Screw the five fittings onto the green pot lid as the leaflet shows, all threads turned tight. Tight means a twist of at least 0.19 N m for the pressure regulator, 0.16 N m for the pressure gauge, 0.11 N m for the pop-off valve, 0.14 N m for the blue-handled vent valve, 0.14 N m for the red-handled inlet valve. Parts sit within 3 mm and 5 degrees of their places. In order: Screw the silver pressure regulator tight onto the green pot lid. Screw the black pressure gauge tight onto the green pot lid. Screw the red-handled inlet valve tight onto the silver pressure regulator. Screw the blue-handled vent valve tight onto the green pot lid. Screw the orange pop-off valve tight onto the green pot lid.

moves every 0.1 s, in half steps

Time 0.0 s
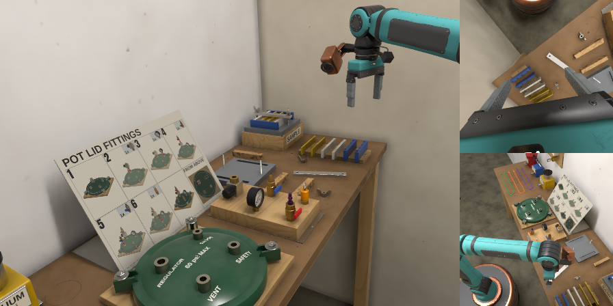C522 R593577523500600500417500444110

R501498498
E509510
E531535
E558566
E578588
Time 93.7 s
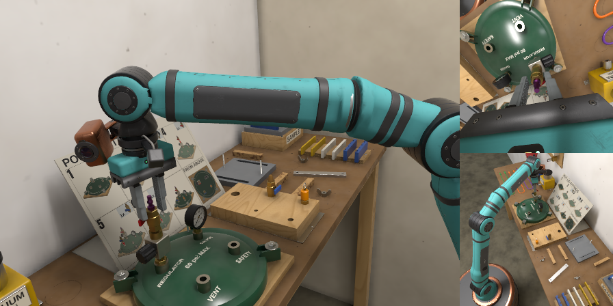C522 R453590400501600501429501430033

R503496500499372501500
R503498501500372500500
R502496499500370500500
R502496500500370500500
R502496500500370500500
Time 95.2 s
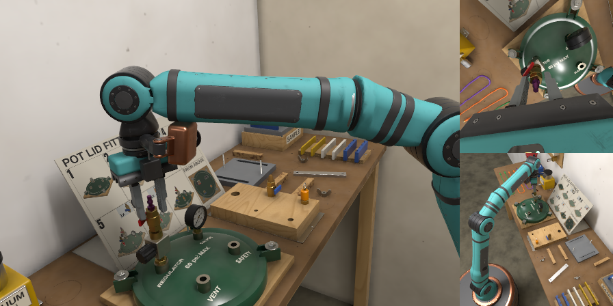C522 R453590400500600499577501564033

hold
R503498500501488499500
R503498500500498500467
hold
hold
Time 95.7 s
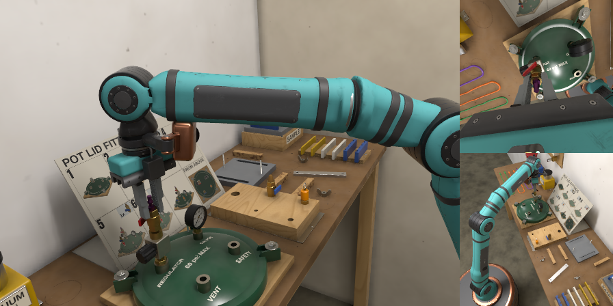C522 R453590400500600500569500572021

hold
R504496499500508500500
R504496499500544500500
R503496500500588500500
R504496501500618500500
R504496501500628500500
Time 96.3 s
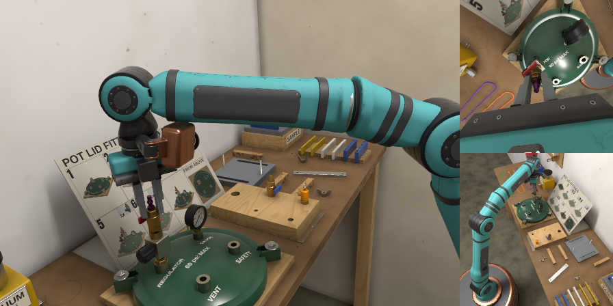C522 R453590400500600500589500546021

R504496500500630500500
R504496501500630500500
R504496500500630500500
R504496499500630500500
R504496500500630500500
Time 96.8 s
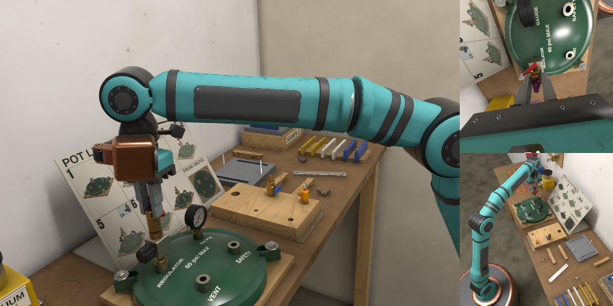C522 R453590400500600500581500441021

R504496499500630500500
R504496501500630500500
R504496500500630500500
R504496500500630500500
R504496501500630500500
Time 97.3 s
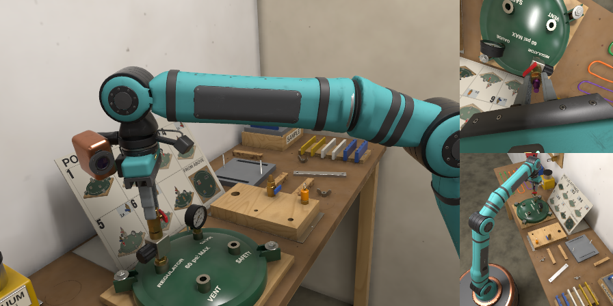C522 R453590400500600500504500400021

R504496500500630500500
R504496501500630500500
R504496500500630500500
R503496500500630500500
R504496501500630500500
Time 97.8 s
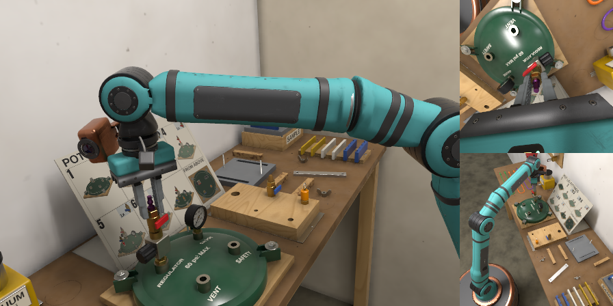C522 R453590400500600500412500452021

R504496500500630500500
R504496501500630500500
R504496500500630500500
R504496500500630500500
R504496501500630500500
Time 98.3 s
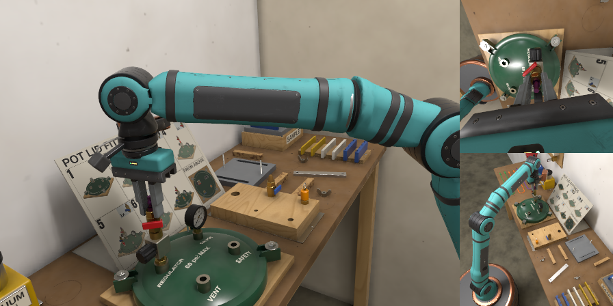C522 R453590400500600500412500548021

R504496500500630500500
R503496500500624500500
R504496501500586500500
R504496500500544500500
hold
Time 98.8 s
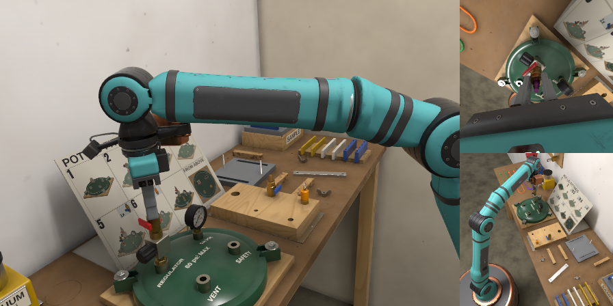C522 R453590400500600500470500595021

hold
hold
R502496499500500500500
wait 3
R504496501500492500512
R504496501500480500500
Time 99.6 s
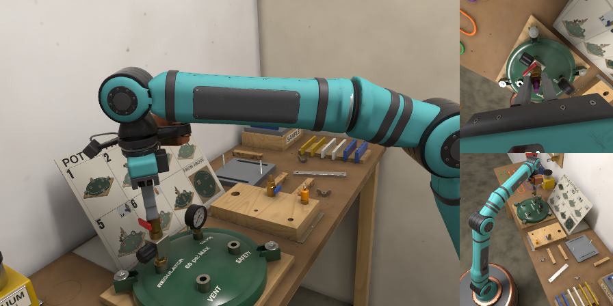C522 R453590400500600500472500596025

R504496501500444500500
R504498499500408500500
R503498499500382500500
R503498499499374502500
R503498500499372501500
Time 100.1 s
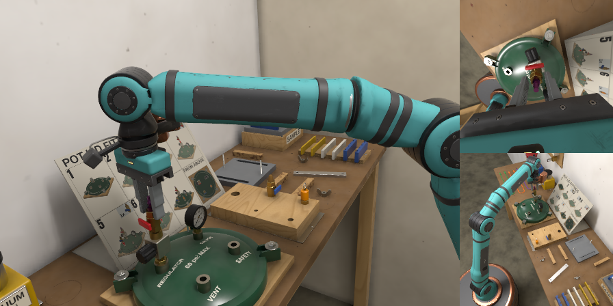C522 R453590400501600500425501566033

R504496499500372500500
R504496498501370502500
R503496497500370502500
R504498500500370502500
R502496500500372500500
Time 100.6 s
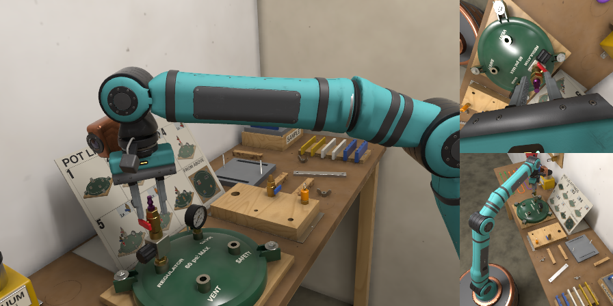C522 R453590400500600500407500462033

R502496501500372500500
R503496499500372500500
R503498500499372501500
R504498499498372501500
R503498501500372500500
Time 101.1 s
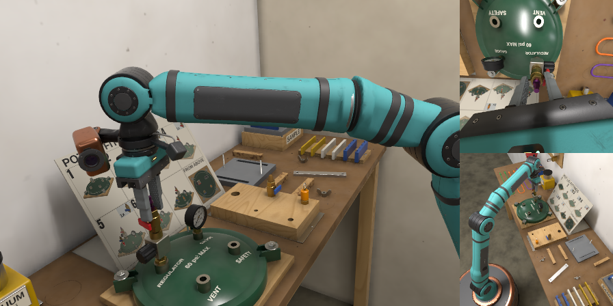C522 R453590400500600500481500402033

R504496499500370500500
R502496498500370500500
R502496498500370500500
R503496499500372500500
R503496500500372500500
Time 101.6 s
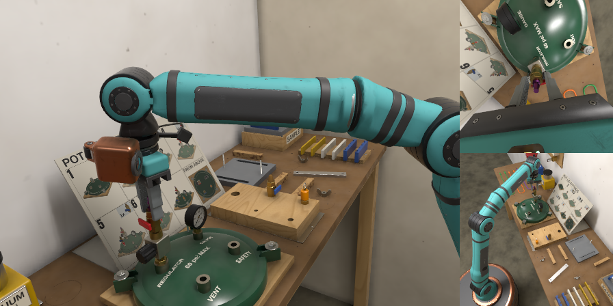C522 R453590400499600501565501424033

R503496500499372499500
R503498501499372498500
R504498499500372500500
R504498499502372500500
R504496498502370500500
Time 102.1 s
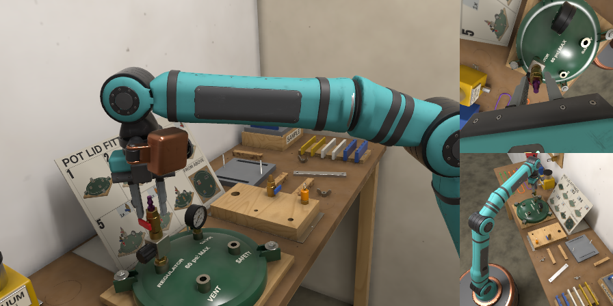C522 R453590400499600500597501523033

R502496499500378500500
R503496499500416500500
R503496500500458500500
hold
R503498500501498499467
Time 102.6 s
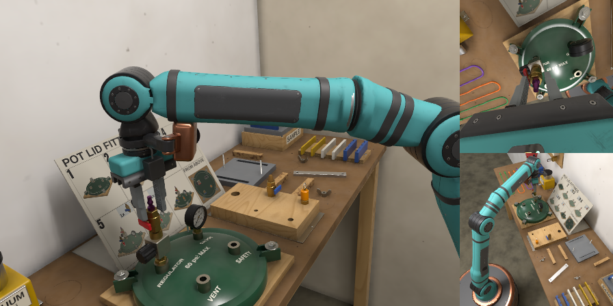C522 R453590400500600499569501572033

hold
hold
hold
R503498500500508500500
R503498500500546500500
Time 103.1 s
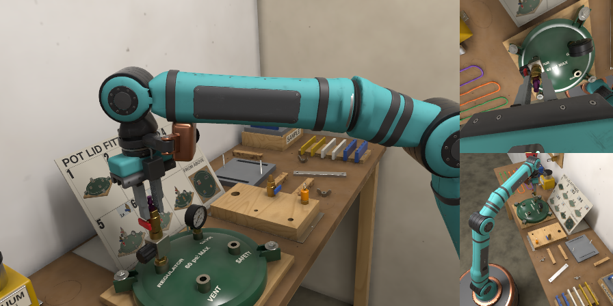C522 R453590400500600500570500572021

R503498500500590500500
R503498500500622500500
R504498501500632500500
R504498501500634500500
R504498501500634500500
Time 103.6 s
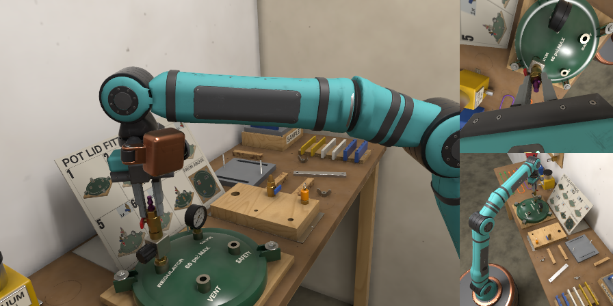C522 R453590400500600500600500495021

R504498500500634500500
R504498501500634500500
R504498500500636500500
R506498501500636500500
R504498501500636500500
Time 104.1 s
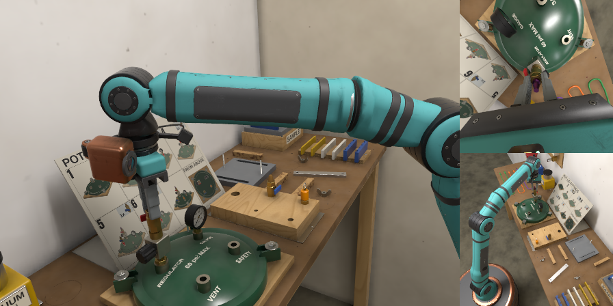C522 R453590400500600500556500417021

R504498500500634500500
R504498501500634500500
R504498500500634500500
R504498500500634500500
R504498501500634500500
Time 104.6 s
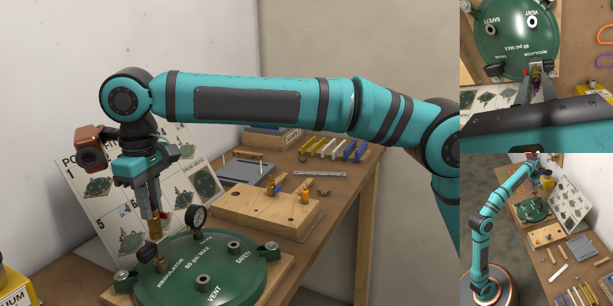C522 R453590400500600500448500415021

R504498500500634500500
R504498499500636500500
R504498501500636500500
R504498500500632500500
R504498501500616500500
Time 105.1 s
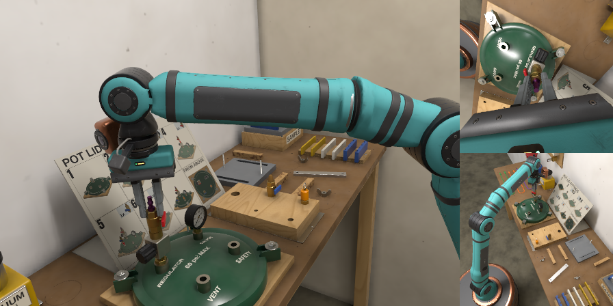C522 R453591400500600500400500502021

R504498500500598500500
R504498499500574500500
R504498499500554500500
R504498500500532500500
hold
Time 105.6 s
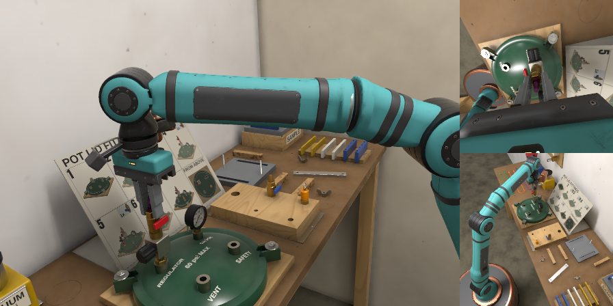C522 R453591400500600500416500554021

hold
hold
R503496501500500500500
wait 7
R503496501500500500516
hold
hold
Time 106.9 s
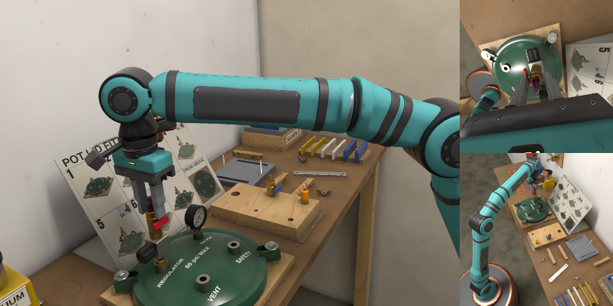C522 R453590400500600500416500555037

R503498498
hold
R503490498500492500500
R504476500500476500500
R506450501500452500500
R506420503500430500500
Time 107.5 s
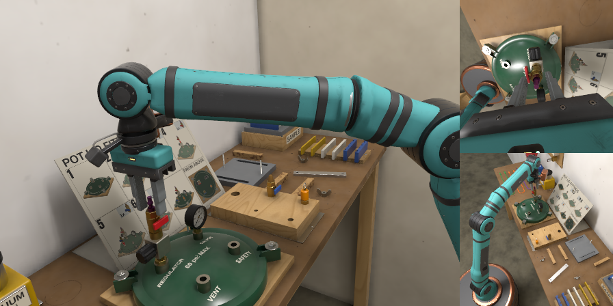C522 R453588400501600500412500547037

R522420523500416500500
R548446556500408500507
R574482584500406500500
R585508597500406502500
R586526599500408502500
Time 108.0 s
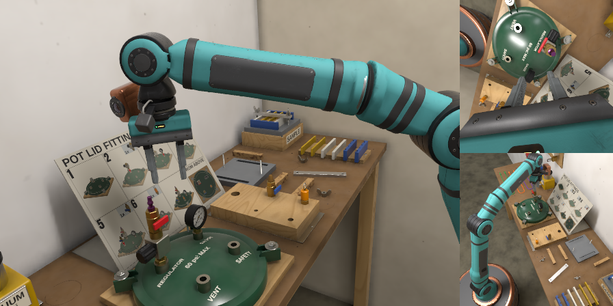C522 R463578413501600500403501476044

R584534599500408500500
R585536599500406500500
R584536599500406500500
R585536599500406500500
R585536599500408500500
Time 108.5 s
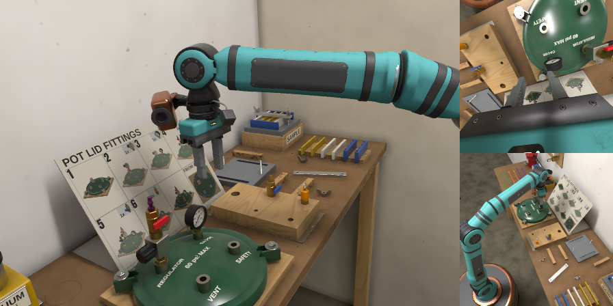C522 R481587435500600500443500418044

R585536599501406502500
R585538600500406500500
R585536600502406499500
R584536599502408500500
R585536598502406500500
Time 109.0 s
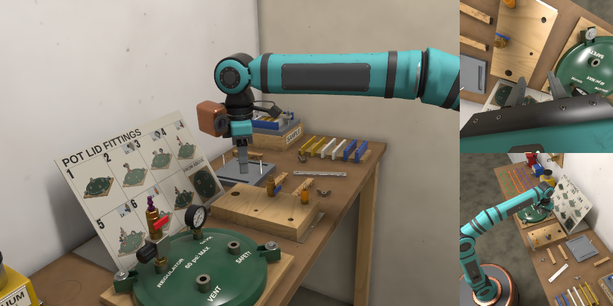C522 R500596458500600500511500401044

R585536598500406500500
R576540590500406500500
R565544575500408500500
R545542552501418498500
R525536529501436499500
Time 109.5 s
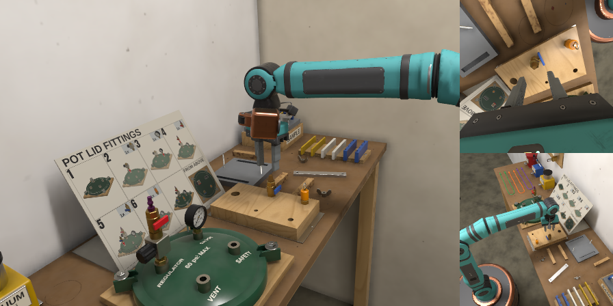C522 R515605476499600500573500432044

R512524511502460499500
hold
hold
hold
hold
hold
